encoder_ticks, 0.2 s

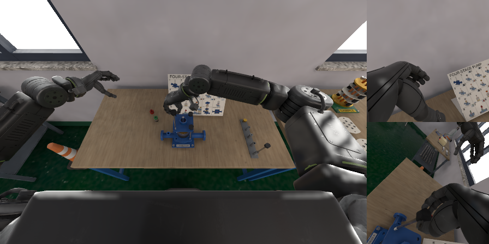R joints 75 28 -82 106 79 -57 -4, 452 44 1157, 1 0 -100, 18 98 0, 21, tips 13 23 104, 20 56 105, 5 56 105, -8 36 47, -18 35 43. L joints 6 69 -2 121 69 -41 37, 515 281 1243, 30 -50 -81, -94 0 -34, 65, tips 12 0 104, 18 -78 105, 3 -78 105, -11 -79 102, -23 -80 90. Torso joints 932. Base. Head 0 57. Camera 124 2 1588, 54 0 -84, 0 -100 0
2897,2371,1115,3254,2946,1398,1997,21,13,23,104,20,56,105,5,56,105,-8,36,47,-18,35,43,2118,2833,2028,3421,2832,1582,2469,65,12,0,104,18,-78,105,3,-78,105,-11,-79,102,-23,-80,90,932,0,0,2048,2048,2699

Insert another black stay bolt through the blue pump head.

2877,2370,1104,3247,2926,1415,1991,6,14,43,97,19,46,102,5,45,101,-8,35,48,-18,35,43,2119,2833,2028,3421,2832,1582,2469,65,12,0,104,18,-78,105,3,-78,105,-11,-78,102,-23,-80,90,931,0,0,2048,2047,2699
